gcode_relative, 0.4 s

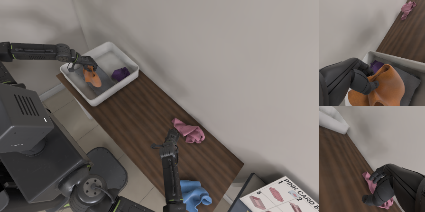R 494 -237 931, 15 7 -99, 90 41 17, 40, tips 12 13 104, 18 65 105, 3 65 105, -11 65 102, -24 68 92. L 428 374 990, 4 6 -100, -94 35 -2, 8, tips 16 -31 103, 18 -52 105, 4 -51 104, -11 -48 102, -23 -49 92. Base. Camera 188 -304 1828, 40 24 -89, 70 -70 13

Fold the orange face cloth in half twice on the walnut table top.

T1 G91 G1 X0.0 Y0.0 Z0.0 A0.0 B0.0 C0.0 S39.5
T2 G91 G1 X-7.0 Y0.2 Z-5.1 A0.1 B1.3 C0.0 S0.5
